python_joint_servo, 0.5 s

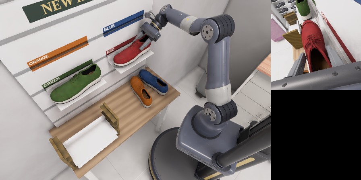R joints 33 39 64 -126 -89 73, 577 -123 383, 34 74 -57, 91 -41 1, 54. Torso joints 483. Base. Camera 224 551 1006, 27 -52 -81, -86 -51 4
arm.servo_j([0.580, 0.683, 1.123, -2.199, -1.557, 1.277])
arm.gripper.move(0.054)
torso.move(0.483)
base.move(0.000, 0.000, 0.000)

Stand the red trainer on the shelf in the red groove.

arm.servo_j([0.569, 0.702, 1.125, -2.206, -1.527, 1.270])
arm.gripper.move(0.044)
